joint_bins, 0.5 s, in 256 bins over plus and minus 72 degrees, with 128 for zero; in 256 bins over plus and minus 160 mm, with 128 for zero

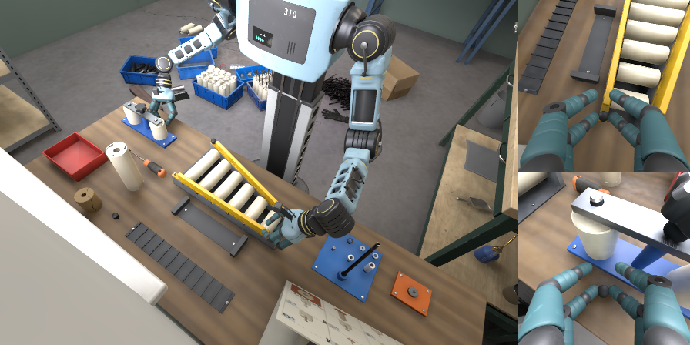R joints -46 18 31 108 78 -54 17, 285 -389 791, 57 34 -75, 51 -86 0, 30, tips 19 -23 131, 19 23 131, -19 14 130, -19 -15 130. L joints 8 21 5 92 55 -95 13, 461 247 863, 12 -56 -82, -98 -21 0, 14, tips 19 15 131, 19 -16 131, -19 -15 131, -19 15 131. Torso joints 769. Base. Camera 767 350 1555, -53 -29 -80, -56 83 7

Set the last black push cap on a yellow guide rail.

115 126 145 150 137 105 123 68 128 128 128 128 128 128 128 128 128 128 128 128 120 118 130 161 113 128 171 34 128 128 128 128 128 128 128 128 128 128 128 128 129 128 128 128
